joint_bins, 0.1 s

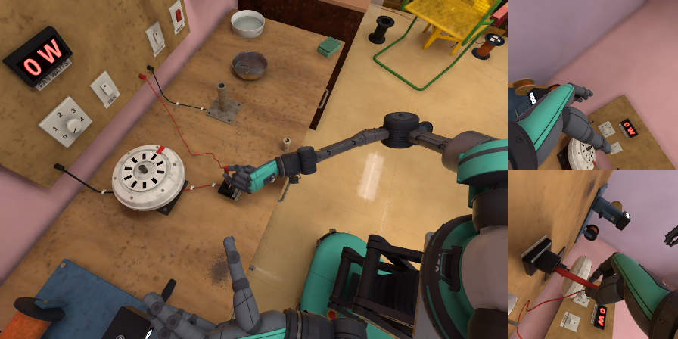R joints 53 40 -56 103 10 -17 -38, 652 -48 927, 99 2 -14, -1 100 2, 1, tips 16 35 125, 16 58 125, 6 44 67, -10 42 59, -21 40 53. L joints 41 26 -7 138 -2 -77 119, 550 217 1209, 87 -49 6, -49 -87 1, 96, tips 15 12 123, 21 -106 124, 4 -106 125, -13 -107 122, -28 -104 102. Torso joints 199. Camera 476 207 1558, 16 -42 -89, -91 -41 2

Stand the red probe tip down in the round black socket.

127 128 128 128 128 128 128 0 128 128 128 128 128 128 128 128 128 128 128 128 128 128 128 128 128 128 128 128 128 128 255 128 128 128 128 128 128 128 128 128 128 128 128 128 128 128 128
